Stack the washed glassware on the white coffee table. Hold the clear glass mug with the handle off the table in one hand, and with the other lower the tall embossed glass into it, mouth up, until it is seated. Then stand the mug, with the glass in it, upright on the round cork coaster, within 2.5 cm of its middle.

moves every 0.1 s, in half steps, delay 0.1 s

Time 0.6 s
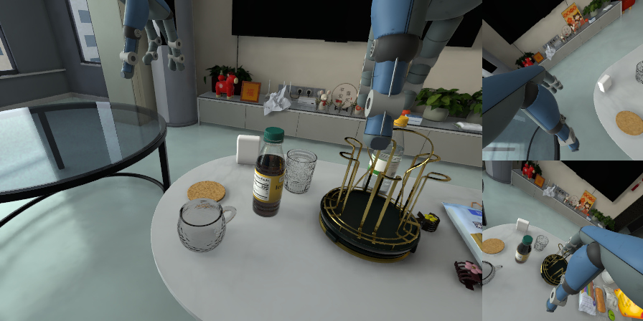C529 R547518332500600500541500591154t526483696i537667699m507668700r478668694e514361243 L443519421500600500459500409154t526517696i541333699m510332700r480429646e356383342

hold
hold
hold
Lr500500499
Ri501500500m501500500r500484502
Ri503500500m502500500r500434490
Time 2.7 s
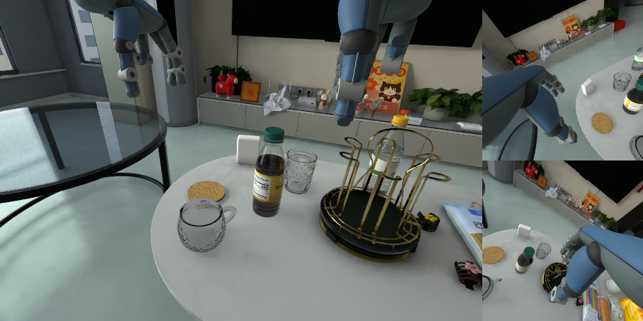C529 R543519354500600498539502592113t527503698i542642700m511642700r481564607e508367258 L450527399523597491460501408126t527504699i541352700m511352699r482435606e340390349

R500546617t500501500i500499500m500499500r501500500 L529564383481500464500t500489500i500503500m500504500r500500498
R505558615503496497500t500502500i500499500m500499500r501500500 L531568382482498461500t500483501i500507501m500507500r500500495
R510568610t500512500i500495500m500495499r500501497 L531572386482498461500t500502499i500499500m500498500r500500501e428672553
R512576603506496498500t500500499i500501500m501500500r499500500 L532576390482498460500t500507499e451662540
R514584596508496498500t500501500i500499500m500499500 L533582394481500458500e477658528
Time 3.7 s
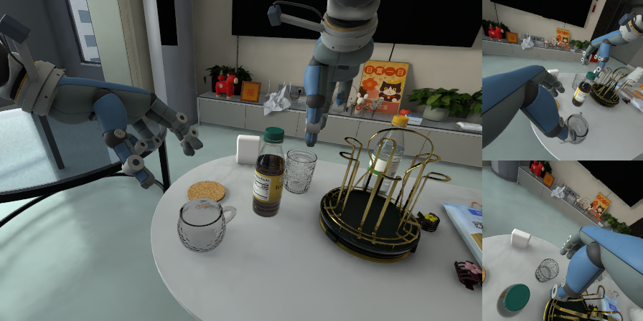C529 R547551394500600497533503594106t527509698i542640700m511641700r481564606e511411287 L467559356569567472462501407123t527500698i542351700m511351699r481435606e322454364

R504564526505496496500 L530588453485498463500e525638480
R500544513 L520566469488498472500e516612478
R499522504 L510538484
hold
R499500498
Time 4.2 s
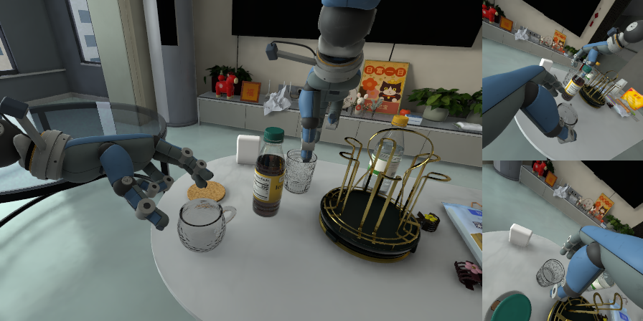C529 R548561398502600499532501595106t527508698i542640700m511641700r481564606e512420289 L472571349580551468463500407123t527500698i542351700m511351699r481435606e324474361

L500502500500498500500
hold
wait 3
L498496499
R497492497 L499494498
hold
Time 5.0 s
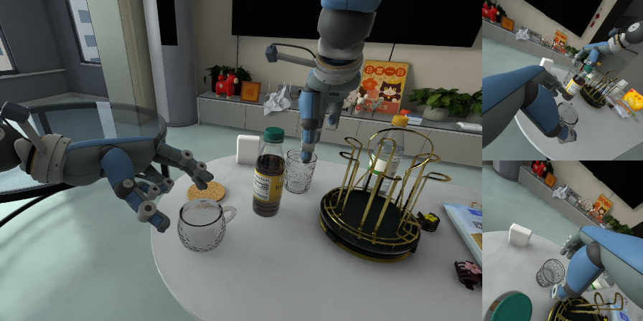C529 R548561398502600499532500595106t527508698i542640700m511641700r481564606e512421289 L472571349580551469464500407123t527500698i542351700m511351699r481435606e324474361

L499494498
hold
hold
R498502499 L503506497
R496512499 L511518495
R492526500 L520538492
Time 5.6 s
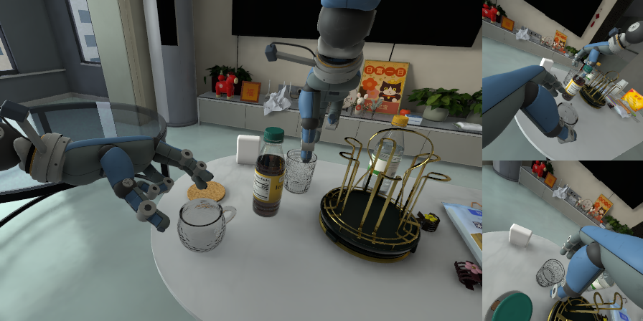C529 R548561398502600499532500595106t527508698i542640700m511641700r481564606e512421289 L473571349580551469464500407123t527500698i542351700m511351699r481435606e325475361

R489540503 L530554489
R487546504 L531564486500500500500
R486546502 L531562486
R490534501502500501500 L524550489
R492524500 L518536490
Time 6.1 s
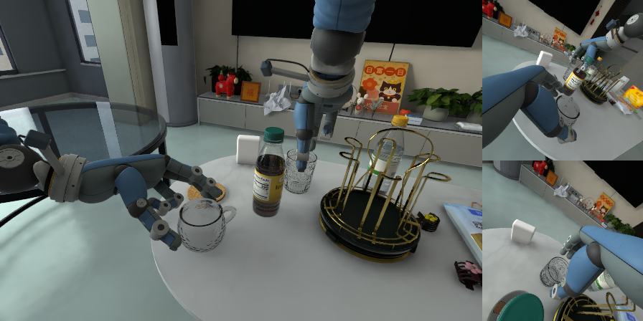C529 R546570399502600499532501595106t527508698i542640700m511641700r481564606e511428292 L479583347580550468463500407123t527500698i542351700m511351699r481435606e333485357

hold
L503508497
hold
hold
hold
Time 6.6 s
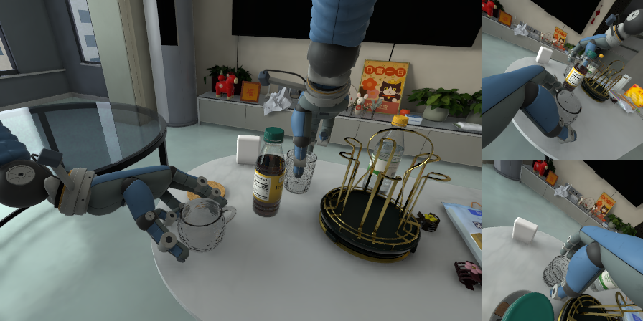C529 R545572399501600500532500595106t527508698i542640700m511641700r481564606e511430292 L481587346580551468463500407123t527500698i542351700m511351699r481435606e335487357

R499498498t500502500i500496500m500496500 L500498500t500496500i500503500m500504500
R499500498t500510500i500488500m500488500 L502500499t500489500i500511500m500512500
Rm500488500 Lt500489500m500512500
Rt500510500i500488500m500488500 Lt500489500i500511500m500512500
Rt500509500i500488500m500488500 Lt500490500i500511500m500512500
Rt500509500i500495500m500495500 Lt499490500i500511500m500505500
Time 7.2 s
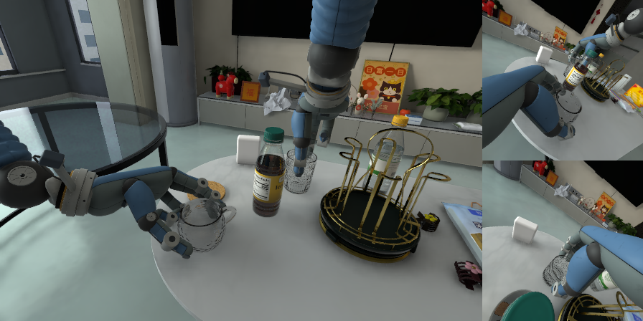C529 R545573399501600500532500595081t527520698i542626700m511626700r481564606e511430292 L481587346580551468463500407096t527487698i542364700m511366700r481435606e335487356

Rt500498500m500499500 Lt500499500i500499500m500501500
Rt500507499i500497499m500497499r500500498 Lt500489500i500501500m500505499r500499496
Rt501516498i499491499m500491498r500500495 Lt501479499i499506499m500510498r500500495
Rt501524497i499488498m500488497 Lt501476498i499510499m500512498r500500495
Rr500500495 Lt501475498i499512499m500515498r500500495
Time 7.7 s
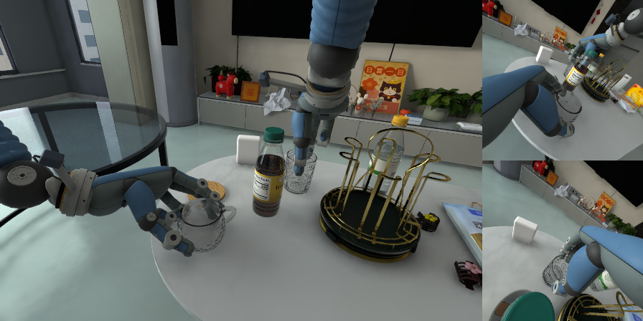C529 R545573399501600500532500595074t527523698i542622700m511622700r481565603e511430292 L481587346580551468463500407091t527484698i542368700m511367699r481435602e335487356

Rt501526496i499485498m500486497r500501495 Lt501475497i499512499r500499495
R498488499i499486498 L498492499r500499496
R497478497r500501496 L498486499500498500500r500499496
R496458499r500501496 L499478502500494500500r500499496
R494432500 L500470508500492500500
